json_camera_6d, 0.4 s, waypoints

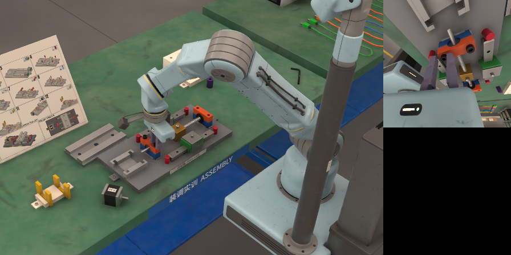R -107 38 1748, -5 78 63, -54 -55 63, 18. Base. Camera 1217, 4 -77 -63
{"arm": {"position": [-0.107, 0.038, 1.748], "rotation": [-0.837, 0.313, -0.449, -0.545, -0.549, 0.634], "gripper": 0.018}, "base": [0.000, 0.000, 0.000]}

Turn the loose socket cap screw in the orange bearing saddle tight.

{"arm": {"position": [-0.111, 0.041, 1.746], "rotation": [-0.201, 0.608, -0.768, -0.979, -0.160, 0.129], "gripper": 0.018}, "base": [0.000, 0.000, 0.000]}
